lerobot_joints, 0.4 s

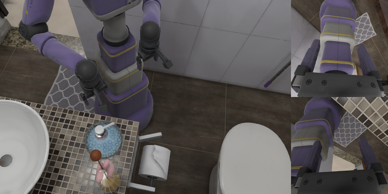R joints -7 35 -14 108 31 -90 21, 236 -228 464, 0 0 -100, 0 -100 0, 68. L joints 2 0 -38 105 1 -105 38, 227 11 483, 0 0 -100, 0 -100 0, 68. Torso joints 511. Camera 632 -315 1228, -34 28 -90, 57 82 4
{"right_j1.pos": -6.7, "right_j2.pos": 34.7, "right_j3.pos": -13.5, "right_j4.pos": 108.3, "right_j5.pos": 30.8, "right_j6.pos": -89.7, "right_j7.pos": 21.2, "right_grip.pos": 100, "left_j1.pos": 2.4, "left_j2.pos": 0.3, "left_j3.pos": -37.8, "left_j4.pos": 104.8, "left_j5.pos": 0.7, "left_j6.pos": -105.2, "left_j7.pos": 38.0, "left_grip.pos": 100, "t1.pos": 511.5}

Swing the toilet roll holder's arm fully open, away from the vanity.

{"right_j1.pos": -8.6, "right_j2.pos": 35.9, "right_j3.pos": -12.2, "right_j4.pos": 107.8, "right_j5.pos": 31.1, "right_j6.pos": -84.7, "right_j7.pos": 18.6, "right_grip.pos": 94, "left_j1.pos": 2.4, "left_j2.pos": 0.3, "left_j3.pos": -37.9, "left_j4.pos": 104.6, "left_j5.pos": 0.7, "left_j6.pos": -105.0, "left_j7.pos": 38.0, "left_grip.pos": 100, "t1.pos": 511.7}
